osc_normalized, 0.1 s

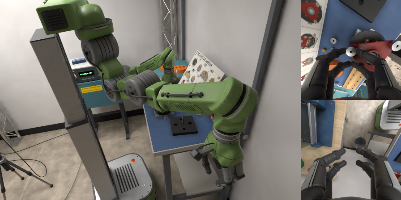R 262 -716 279, 0 0 -100, 0 100 0, 25, tips 18 -20 146, 18 21 146, -18 21 146, -18 -20 147. L 453 -47 120, 0 0 -100, -99 -13 0, 20, tips 19 18 147, 18 -18 147, -18 -6 142, -18 6 142. Base. Camera 9 -951 759, 27 79 -56, 92 -38 -11

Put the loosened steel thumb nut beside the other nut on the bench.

[0.000, 0.000, 0.000, 0.000, 0.000, 0.000, 0.61, 0.000, 0.000, 0.000, 0.000, 0.000, 0.000, 0.000, 0.000, 0.000, 0.000, 0.000, 0.000, -0.006, -0.003, 0.000, 0.001, -0.003, 0.091, 0.92, 0.000, 0.000, 0.000, 0.000, 0.000, 0.000, 0.000, 0.000, 0.000, 0.000, 0.000, 0.000, 0.000, 0.000, 0.000]
